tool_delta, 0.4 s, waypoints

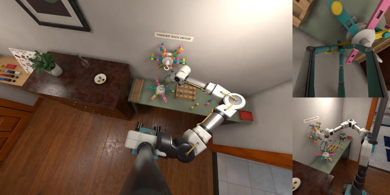R 205 917 515, -31 94 16, -95 -30 -9, 29, tips 0 -20 198, 18 11 199, -19 11 199. Base. Camera 1853, 0 93 36, 100 0 0

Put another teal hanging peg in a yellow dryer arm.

R513499480500500500502t500497501i501500500m500500500 B500500500
